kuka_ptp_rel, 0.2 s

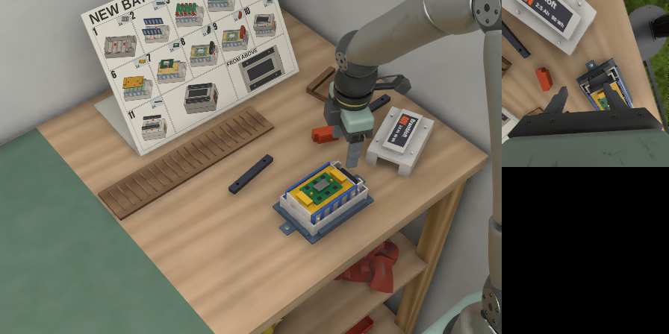R joints 28 29 15 113 -12 39 -70, 490 -125 89, 0 0 -100, -90 43 0, 69. Torso joints 525. Base. Camera -104 582 1065, 51 -41 -75, -63 -78 0

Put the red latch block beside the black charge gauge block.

PTP_REL {A1 -2.93, A2 1.65, A3 -4.03, A4 -3.80, A5 3.04, A6 1.50, A7 12.66}
